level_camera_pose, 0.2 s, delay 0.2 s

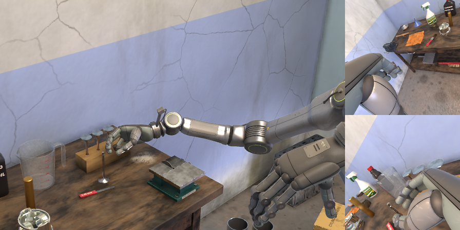R -170 948 1565, -46 28 -84, -88 -1 48, 21, tips 18 36 147, 28 75 149, 7 75 149, -12 48 79, -25 47 71. L 241 567 745, 0 100 0, 100 0 2, 114, tips 18 13 147, 25 -124 148, 5 -124 149, -15 -125 145, -33 -123 122. Camera 1057, 2 46 89, 100 -4 0
R457737641454528416412499548021t500500500i500500500m500500500r500500500l500500500 L560642436500600500600500502114t500500500i500500500m500500500r500500500l500500500

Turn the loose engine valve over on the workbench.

R451739636449516415414500552017t500503500i500498499m500497500r500500498
